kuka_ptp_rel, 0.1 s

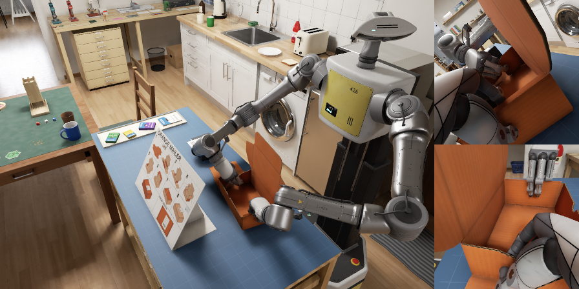R joints 35 30 -30 66 -91 93 134, 514 -126 30, -57 7 -82, 18 98 -5, 0, tips 19 43 121, 20 57 122, 7 49 68, -11 47 60. L joints 50 51 -61 99 111 -50 -61, 573 104 50, -1 -25 -97, 12 96 -25, 5, tips 17 -42 133, 26 -63 135, 7 -63 134, -11 -47 59. Torso joints 803. Base. Camera 1076 748 992, -37 -72 -59, -89 46 -1

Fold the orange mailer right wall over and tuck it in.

R: PTP_REL {A1 0.07, A2 -0.03, A3 -0.01, A4 -0.14, A5 0.01, A6 0.03, A7 -0.04}
L: PTP_REL {A1 -0.07, A2 -0.24, A3 -0.02, A4 -0.37, A5 0.00, A6 -0.05, A7 -0.23}
L: GRIP(0.0)
